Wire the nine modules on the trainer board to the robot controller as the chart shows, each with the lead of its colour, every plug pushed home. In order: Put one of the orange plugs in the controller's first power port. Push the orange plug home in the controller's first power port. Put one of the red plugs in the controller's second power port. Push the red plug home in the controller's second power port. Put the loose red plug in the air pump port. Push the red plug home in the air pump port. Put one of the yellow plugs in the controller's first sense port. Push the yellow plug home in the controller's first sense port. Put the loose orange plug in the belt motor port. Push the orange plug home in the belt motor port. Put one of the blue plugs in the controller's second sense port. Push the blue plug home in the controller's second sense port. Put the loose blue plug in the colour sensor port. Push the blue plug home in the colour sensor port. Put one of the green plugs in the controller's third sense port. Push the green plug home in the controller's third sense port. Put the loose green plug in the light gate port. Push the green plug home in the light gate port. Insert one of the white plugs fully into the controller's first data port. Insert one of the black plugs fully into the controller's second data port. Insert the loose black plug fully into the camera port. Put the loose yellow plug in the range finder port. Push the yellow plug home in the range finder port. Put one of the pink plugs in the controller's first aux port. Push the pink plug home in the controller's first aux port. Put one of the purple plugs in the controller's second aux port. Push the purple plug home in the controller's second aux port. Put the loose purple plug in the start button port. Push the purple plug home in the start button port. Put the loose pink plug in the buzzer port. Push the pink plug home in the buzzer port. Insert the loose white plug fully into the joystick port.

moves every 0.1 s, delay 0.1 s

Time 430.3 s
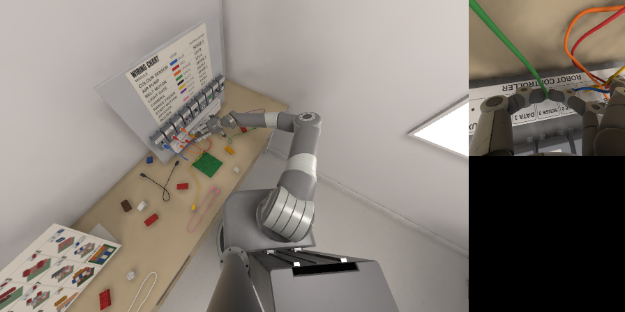C562 R446714418428563529449479417001t500487655i530615665m500511659r470614666e575630354 E496562

Rt500500502i500492505m500499500r500493505
Ri500495503r500497502
Rt500499502i500501500r500502498
R497499501i500503498m500499500r500505496
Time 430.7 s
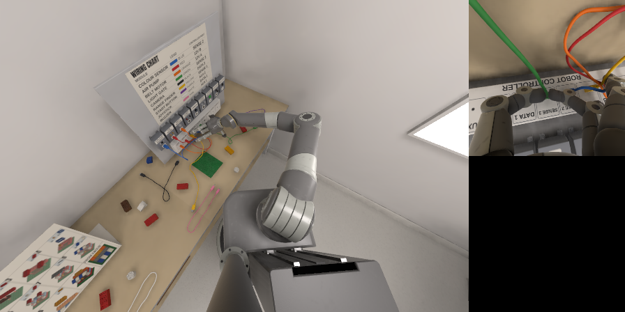C562 R446714418428563528449479416002t500487656i530609669m500512659r470607670e575630354 E496562

R499498500t500497501i500505497m500502500r500507495
R501497499t500492502i500509494m500507501r500511493
R507491495t500489502i500511491m500511501r500513491
R515485490t500489501i500509492m500510500r500509492e518488493
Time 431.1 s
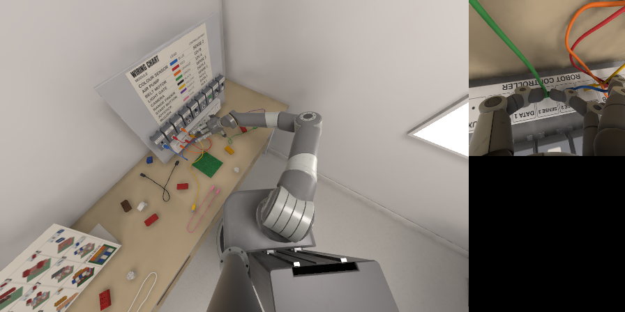C562 R447713418428563528449479416010t500482657i530618663m500516660r470618663e576630354 E496562

R524477484t500493500i500506495m500506500e529482487
R531470479i500504497e535479482
R535465476i500504496
R537463474i500501499
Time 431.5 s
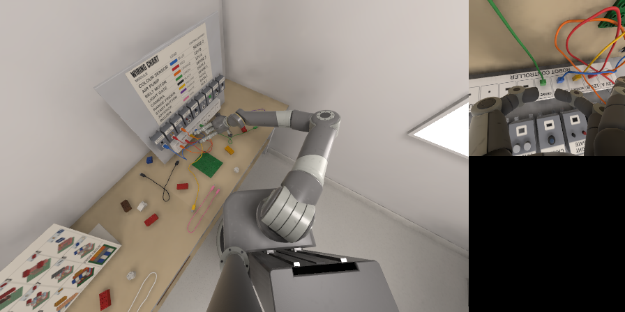C562 R459702410428563529449480417026t500474657i530624658m500524660r470624657e587622349 E496562

R538463475499500499500i500502498
R539465477499502498500e535469467
R541471483497506496500e527466469
R543478489495511494500e519461472
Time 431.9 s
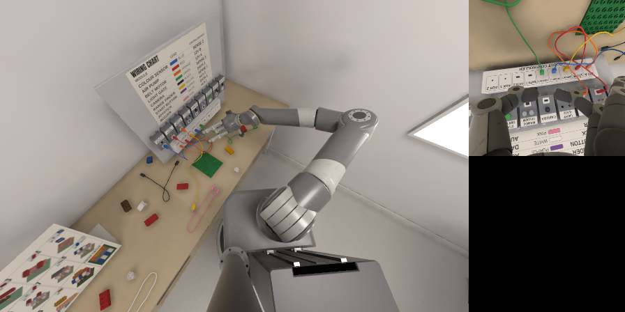C562 R476686400430565531446480418027t500473657i530623659m500524660r470624657e604608336 E496562

R544486498493518491500e510460478
R546493505490523488500e501462486
R548496509488525487500e493463492
R549497511486527488500e488464496
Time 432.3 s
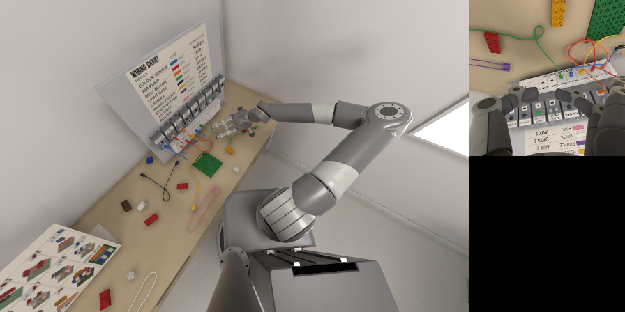C562 R497681400451578540422481440027t500473657i530623659m500524660r470624657e609591326 E496562

R547498512486529490500e485469500
R544500514487529492500e484476504
R540504518490530494500e485485508
R534508522493531495500e484492513
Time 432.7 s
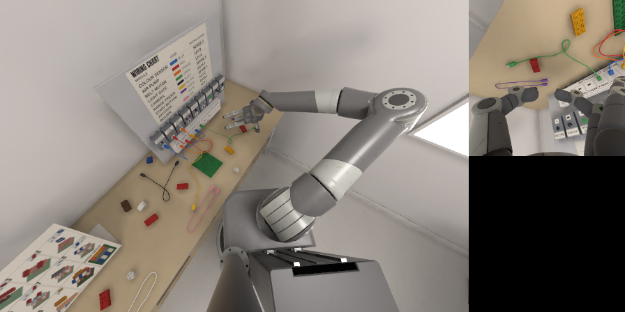C562 R518681406479590538403485482027t500473657i530623659m500524660r470624657e604579324 E496562

R528512526497531496500e480498519
R523514530500532496500e478502523
R521515531502533496500e475506527
R520516532503532495500e472509529
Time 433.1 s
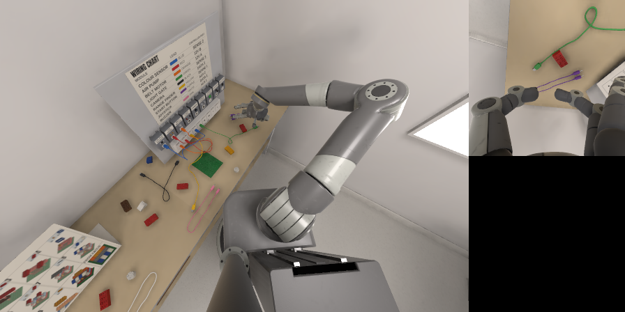C562 R530686418502592539405489529027t500473658i530623659m500524660r470624657e597578332 E496562

R518519530503529495500
R516523526502524496500
R514524521501517497500
R512524515501511498500
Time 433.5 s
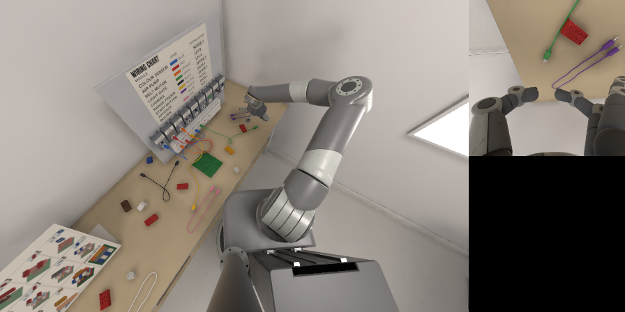C562 R539696430523590537424493564027t500473658i530623659m500524660r470624657e586584343 E496562

R508520509501506499500
R504514505e500513504
R502507503
hold
